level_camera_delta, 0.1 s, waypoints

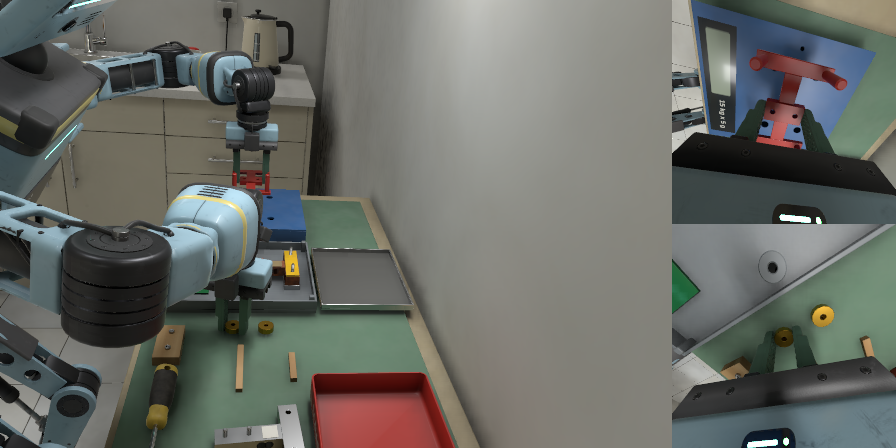R -116 567 762, 0 100 1, 98 0 -18, 24. L -148 476 1190, 1 100 0, 99 -1 12, 50. Base. Camera 1393, 4 43 90, 100 -9 0

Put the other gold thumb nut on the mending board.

R500503500500500500476 L500500500499500500490 B500499500
